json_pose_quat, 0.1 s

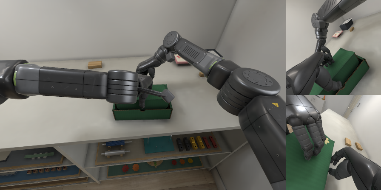R 624 -7 883, -16 8 -98, 11 99 6, 14, tips 15 32 125, 23 61 125, 6 61 125, -10 40 66, -21 39 59. L 503 -12 919, 20 -7 -98, -93 29 -21, 66, tips 15 -6 124, 21 -88 126, 4 -88 125, -12 -87 122, -28 -89 109. Base. Head 0 36. Camera 159 0 1274, 71 0 -71, 0 -100 0
{"right": {"position": [0.624, -0.007, 0.883], "rotation": [0.083, -0.051, -0.995, -0.034], "gripper": 0.014, "thumb": [0.015, 0.032, 0.125], "index": [0.023, 0.061, 0.125], "middle": [0.006, 0.061, 0.125], "ring": [-0.010, 0.040, 0.066], "little": [-0.021, 0.039, 0.059]}, "left": {"position": [0.503, -0.012, 0.919], "rotation": [0.062, -0.588, 0.802, -0.087], "gripper": 0.066, "thumb": [0.015, -0.006, 0.124], "index": [0.021, -0.088, 0.126], "middle": [0.004, -0.088, 0.125], "ring": [-0.012, -0.087, 0.122], "little": [-0.028, -0.089, 0.109]}, "base": [0.000, 0.000, 0.000], "head": [-0.001, 0.630]}

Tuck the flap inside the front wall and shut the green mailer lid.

{"right": {"rotation": [0.083, -0.050, -0.995, -0.034], "thumb": [0.015, 0.033, 0.125], "index": [0.024, 0.061, 0.125], "middle": [0.006, 0.062, 0.125]}, "left": {"position": [0.503, -0.012, 0.916], "rotation": [0.063, -0.588, 0.802, -0.086], "gripper": 0.051, "thumb": [0.014, -0.015, 0.124], "index": [0.021, -0.087, 0.126], "middle": [0.004, -0.087, 0.125]}, "head": [0.001, 0.629]}
